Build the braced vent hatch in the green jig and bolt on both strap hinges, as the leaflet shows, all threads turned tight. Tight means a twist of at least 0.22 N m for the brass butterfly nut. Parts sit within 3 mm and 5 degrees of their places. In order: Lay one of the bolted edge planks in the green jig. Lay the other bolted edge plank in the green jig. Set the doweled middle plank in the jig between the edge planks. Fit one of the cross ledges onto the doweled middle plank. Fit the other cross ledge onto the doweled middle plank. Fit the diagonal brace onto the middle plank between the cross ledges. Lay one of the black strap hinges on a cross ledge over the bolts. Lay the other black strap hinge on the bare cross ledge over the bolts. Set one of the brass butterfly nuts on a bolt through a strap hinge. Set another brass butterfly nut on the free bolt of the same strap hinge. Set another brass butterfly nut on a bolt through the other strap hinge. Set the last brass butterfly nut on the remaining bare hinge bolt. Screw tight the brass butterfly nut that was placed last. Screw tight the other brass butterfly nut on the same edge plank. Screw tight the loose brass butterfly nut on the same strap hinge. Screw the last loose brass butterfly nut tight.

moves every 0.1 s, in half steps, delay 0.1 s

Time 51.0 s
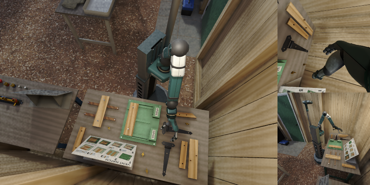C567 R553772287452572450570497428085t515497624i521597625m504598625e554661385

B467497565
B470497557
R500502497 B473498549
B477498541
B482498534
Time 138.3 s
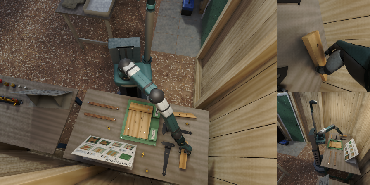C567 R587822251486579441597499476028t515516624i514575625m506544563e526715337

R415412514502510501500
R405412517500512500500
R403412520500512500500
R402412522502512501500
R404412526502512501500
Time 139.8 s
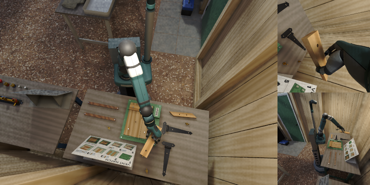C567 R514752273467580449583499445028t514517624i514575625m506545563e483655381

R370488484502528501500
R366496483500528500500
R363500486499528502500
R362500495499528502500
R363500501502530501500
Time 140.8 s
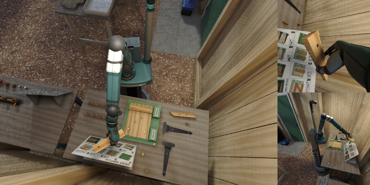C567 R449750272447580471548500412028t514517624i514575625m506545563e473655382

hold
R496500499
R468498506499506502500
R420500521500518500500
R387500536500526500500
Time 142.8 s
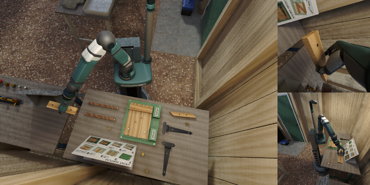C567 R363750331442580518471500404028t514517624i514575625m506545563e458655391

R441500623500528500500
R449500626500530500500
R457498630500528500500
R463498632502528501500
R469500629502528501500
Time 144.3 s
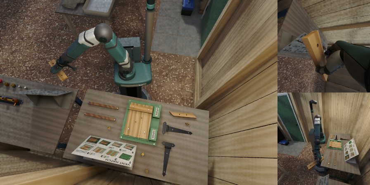C567 R341750406462580547423500437028t514517624i514575625m506545563e454655403

R502500501
hold
B500500502
B499500507
B498500514
B497500522
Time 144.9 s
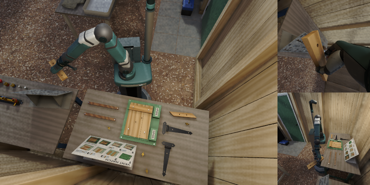C567 R342750405461580547423500436028t514517624i514575625m506545563e454655403

B496500529
B495500537
B494500543
R501498498 B494500549
B493500555
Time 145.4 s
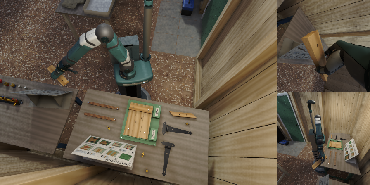C567 R344750390455580541433500426028t514517624i514575625m506545563e456655403

B492500560
B491499565
R500500500 B491499570
B490499573
B490499576
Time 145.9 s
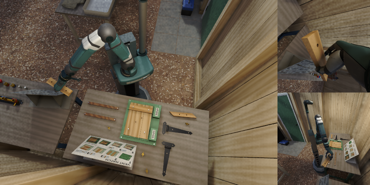C567 R353750366448580530450500413028t514517624i514575625m506545563e459655403

B489499579
B489499581
B489499582
B489499582
B489499582
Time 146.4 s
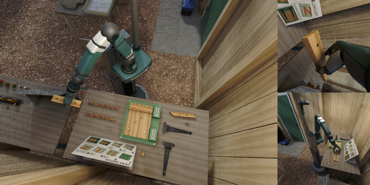C567 R376750335441580511482500402028t514517624i514575625m506545563e464655405

B489499582
B490499581
B490499578
B490499575
B490499572
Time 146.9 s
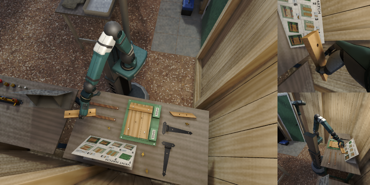C567 R402750316440580494510500400028t514517624i514575625m506545563e467655408

B491499568
B492499564
B492499558
B493499553
B494499546
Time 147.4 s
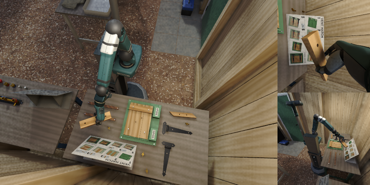C567 R429750306443580479535500406028t514517624i514575625m506545563e469655411

R500500500t501527494 B495499540
B496499534
B497499527
R500498500 B497499520
B498499512
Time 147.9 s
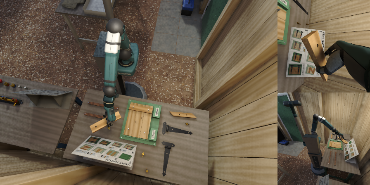C567 R446750303447580471548500412028t514517624i514575625m506545563e470655413

R497500500
B504499501
B510499500
B517499502
B523500504
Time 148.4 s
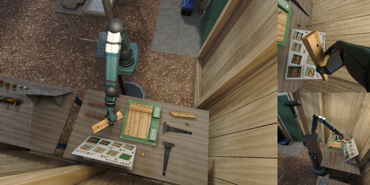C567 R449750302447580471549500413028t514517624i514575625m506545563e473655412

B529500506
B536500505
B542500505
B547500505
B551500505
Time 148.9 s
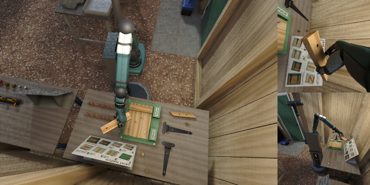C567 R465750301447580471549500413028t514517624i514575625m506545563e489655410

B556501505
B561501505
B564501503
B567501502
B569501501
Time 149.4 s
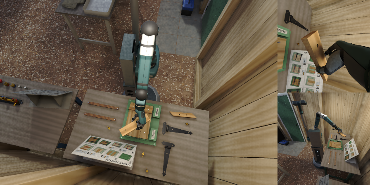C567 R501750296447580470549500413028t514517624i514575625m506545563e527655406

B571501501
B572501500
B572501499
B571501499
B571501498
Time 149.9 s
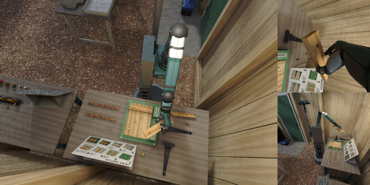C567 R537750292447580470550500413028t514517624i514575625m506545563e559655402

B569500498
B567500498
B565500499
B561500500
B557500499
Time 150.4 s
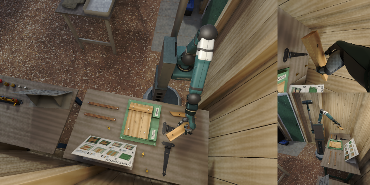C567 R577750288447580470549500413028t514517624i514575625m506545563e603655397

B553500500
B548500500
B542500500
B536500500
B530500500
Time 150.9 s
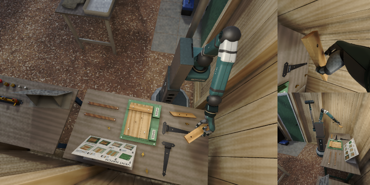C567 R604750285447580470549500413028t514517624i514575625m506545563e628655394

B524500500
B518500500
B511500500
hold
hold
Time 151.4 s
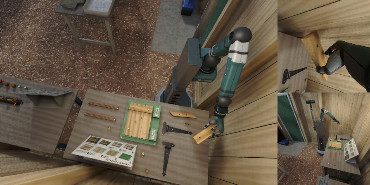C567 R614750283447579470549500413028t514517624i514575625m506545563e636655393

hold
hold
hold
B500500497
B500500488
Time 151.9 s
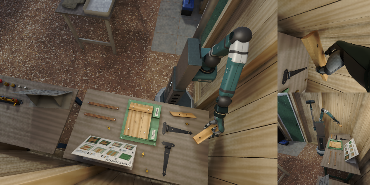C567 R613750283447580470549500413028t514517624i514575625m506545563e636655393

B500500474
R500500500 B500500460
R497500500 B500500449
B501500440
B501500433
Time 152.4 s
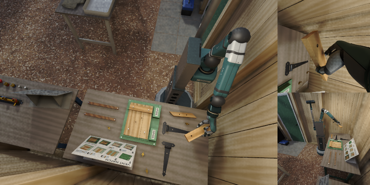C567 R595751286444580478537500407028t514517624i514575625m506545563e632655392

Rt503527494 B500500428
B500500426
B501500427
B501500430
R500498500500500500500 B500500436
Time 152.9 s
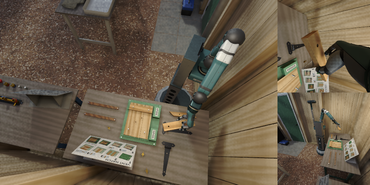C567 R564751297440580492513500401028t514516624i514575625m506545563e626655391

B500500444
R499500502 B500500455
B500500466
B500500479
R500498500
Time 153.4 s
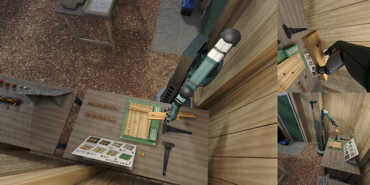C567 R541751312440580505492500400028t514516624i514575625m506545563e621655391

R501498498
hold
hold
hold
R498502499
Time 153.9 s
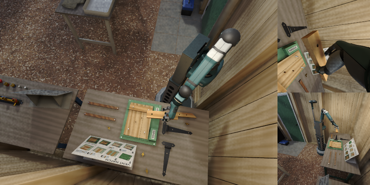C567 R541750312440580505492500400028t514516624i514575625m506545563e621655391

R491514496
R479528492500502500500
R463546485500504500500
R453560480500504500500
R442576477500504500500
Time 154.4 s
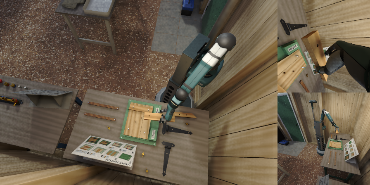C567 R535758310440580506490501400028t514516624i514575625m506545563e615657386

R435588477500506500500
R429594475500506500500
R426596475500506500500
R425596477500506500500
R425594480499506502500
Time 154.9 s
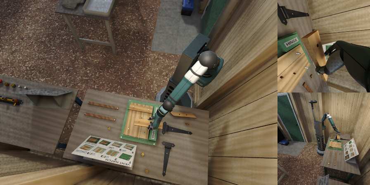C567 R516783303441580510485501401028t514516624i514575625m506545563e596672370

R430590481499504502500
R436584483500504500500
R443574486500504500500
R453564490
R468552493499502502500
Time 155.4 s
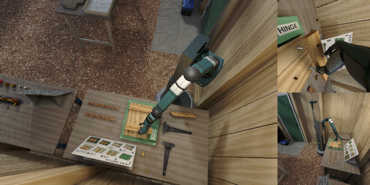C567 R497808298442580513480502402028t514516624i514575625m506545563e578699359

R479544495
R488536496
R496526499
R500514500
hold
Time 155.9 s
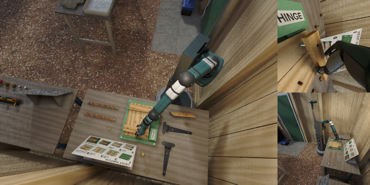C567 R494817297442580514479501402028t514516624i514575625m506545563e574707357

hold
hold
R500498500500500500500
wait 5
R502502501
R503504500
R503506500t501527494
R500508500
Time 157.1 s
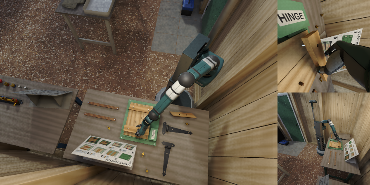C567 R494817297442580513479501402028t514516624i514575625m506545563e574708357

R500510500
R500510500
R500510500
R500510500
R500510500
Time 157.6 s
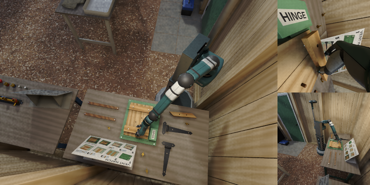C567 R494820297442580514479501402028t514516624i514575625m506545563e574710356

R500510500
R500510500
R500510500
R500510500
R502510501
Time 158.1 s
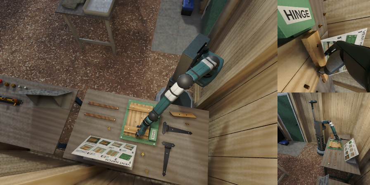C567 R494823297442580514479501402028t514516624i514575625m506545563e573712356

R502510501
R500510500
R500510500
R500510500
R500510500
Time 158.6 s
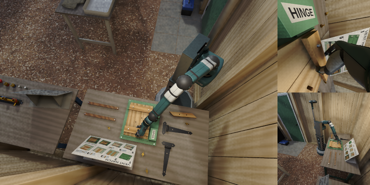C567 R494826297442580514479501402028t514516624i514575625m506545563e572715355

R500508500
hold
hold
R501502498
hold
R501502498
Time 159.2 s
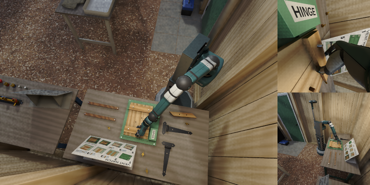C567 R494827297442580513479501402028t514516624i514575625m506545563e572716355

Rt501521496i503480496
Rt500507499i501493499
Rt500499500i500501500
Rt500497500i500503500
Rt500495500i500505500
R498500499t501491500i501510500m500499505
Rt501494500i501508500m500499506
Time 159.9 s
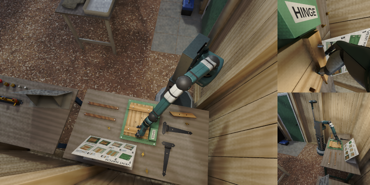C567 R494827297442580513479501402038t514510624i514582625m506544564e572716355

Rt501497500i501504500m500500506
R500496500t501501500m500500506
R500482500m500500505
R504466501t501502500i501498500m500500504
R520450500497500498500t500501500
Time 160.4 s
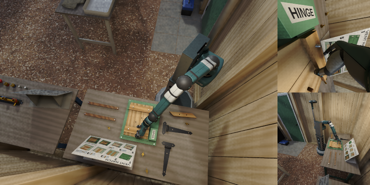C567 R494825297442580513479501402041t515508624i515586625m506544572e573715355

R541446498495502494500i500499500
R573458499492506487500m500500501
R600476502490508483500
R612490506490508480500
R617496509488510479500
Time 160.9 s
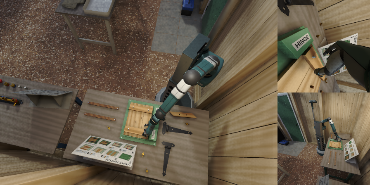C567 R516815298452587510474497403040t515509624i515584625m506544574e582696356

R618498515489510477500
R619500521489510477500
R618500525489512477500
R617500529492512477500
R614500534492512477500
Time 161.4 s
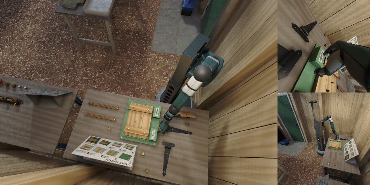C567 R549815304472596505463494407040t515509624i515584625m506544574e593684357

R613500539492514477500
R605500540494514478500
R594500542495512479500
R580502539496510482500
R568502535496510485500
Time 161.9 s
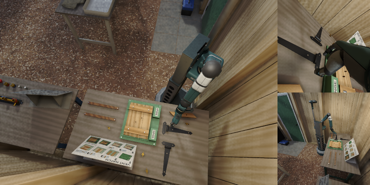C567 R574815315489599502453496412040t515509624i515584625m506544574e601678358

R556500529498508486500
R542500524498506489500
R531500518499504492500
R522500514499504494500
R513500509
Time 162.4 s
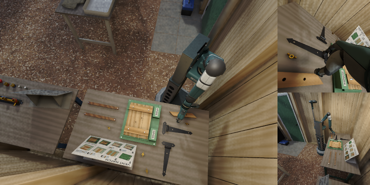C567 R587815323499600500446500416040t515509624i515584625m506544574e605675359

hold
hold
hold
B498500503
B492500514
B483500530
